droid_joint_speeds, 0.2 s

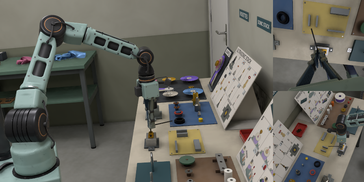R joints -67 44 -64 101 44 64 166, 483 186 80, 0 -1 -100, 5 -100 1, 3. Torso joints 274. Base. Camera 131 -1048 646, 23 92 -31, 96 -27 -10

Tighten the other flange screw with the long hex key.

[0.12, -0.20, 0.28, 0.00, -0.27, -0.14, -1.10, 1.00, 0.000, 0.000, 0.000, 0.00]
